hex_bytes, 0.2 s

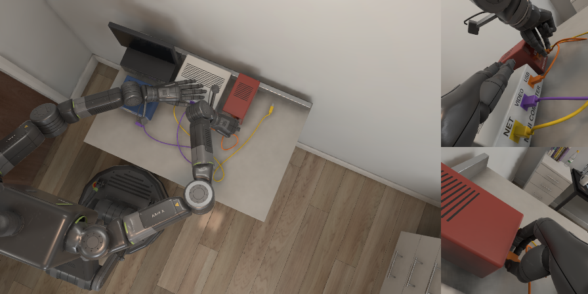R 35 1315 292, 6 99 15, 92 1 -40, 11, tips 14 33 124, 24 59 125, 6 59 125, -10 43 56, -22 42 51. L -150 1295 386, 41 91 13, -91 42 -7, 29, tips 55 -104 75, 26 -143 97, 4 -153 102, -18 -145 97, -40 -123 85. Base. Camera 1363, 0 99 15, 100 0 0

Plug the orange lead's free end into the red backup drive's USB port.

81180680385080880CFFF800800800800800800800800800800800800800800800800800800800800800B10800800800800800800800800800800800800800800800800800800
